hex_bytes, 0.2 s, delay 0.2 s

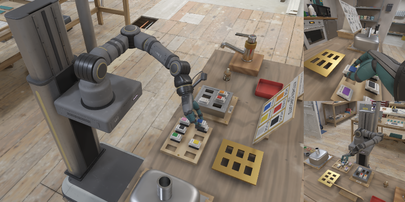R 154 692 663, 57 77 -29, -46 0 -89, 8, tips 13 24 104, 13 54 105, 6 36 56. Base. Camera 787, -3 66 75, 100 4 0

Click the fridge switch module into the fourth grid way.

7D85E17A8800800800FFF800800800800800800800800800800800800
